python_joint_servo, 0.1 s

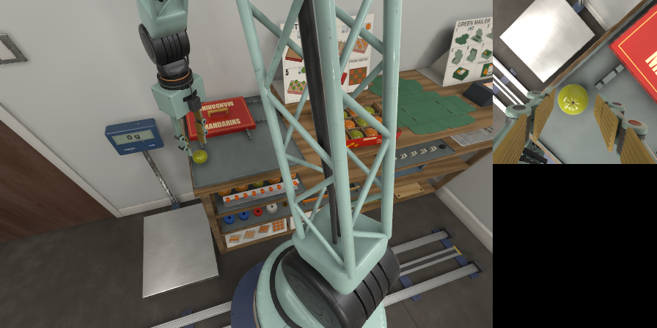R joints -7 23 129 0 28 -18, 582 63 97, 0 0 -100, 41 -91 0, 62. Torso joints 78. Camera 44 171 640, 53 -32 -79, -52 -86 0
arm.servo_j([-0.115, 0.398, 2.249, -0.006, 0.495, -0.308])
arm.gripper.move(0.062)
torso.move(0.078)

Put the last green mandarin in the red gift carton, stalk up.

arm.servo_j([-0.115, 0.423, 2.261, -0.003, 0.458, -0.310])
